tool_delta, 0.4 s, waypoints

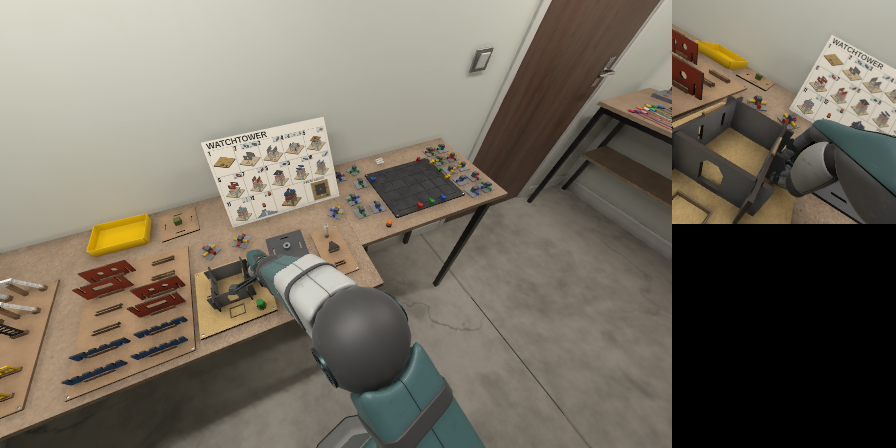R -245 705 386, -26 97 -4, -35 -6 94, 0, tips 16 40 124, 24 52 125, 7 53 125. Base. Head 52 50. Camera 732, 0 77 64, 100 0 0

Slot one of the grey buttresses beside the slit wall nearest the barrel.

R499500507500500500500t503522491i497488495m499490495 B500500500 E499500
